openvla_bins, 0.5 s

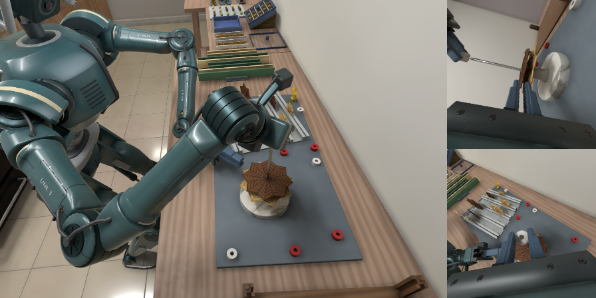R 105 -37 520, 46 4 89, 80 42 -43, 23. L 42 33 688, 78 44 -44, 3 68 73, 9. Base. Camera 635, -4 -68 -73

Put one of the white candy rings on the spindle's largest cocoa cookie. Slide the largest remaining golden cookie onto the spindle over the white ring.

128 135 134 128 128 128 48 128 128 128 128 128 128 22 128 128 128
